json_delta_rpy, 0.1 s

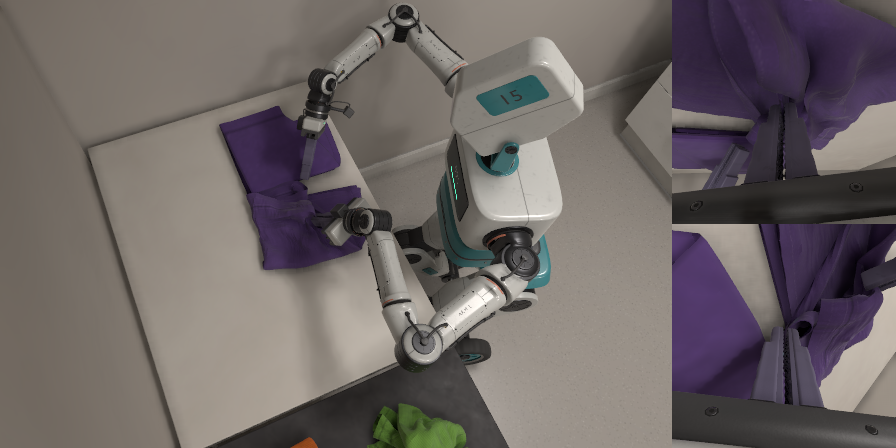R 510 -135 849, 19 64 -74, 20 71 67, 4. L 482 15 861, 47 -44 -77, 69 72 0, 3. Base. Camera 560 737 2243, -8 -45 -89, -100 6 6

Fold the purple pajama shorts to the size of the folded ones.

{"right": {"position": {"x": -2.3, "y": -1.3, "z": 2.5}, "rotation": {"roll": 0.1, "pitch": 0.1, "yaw": -2.3}, "grip": 0.11}, "left": {"grip": 0.01}}
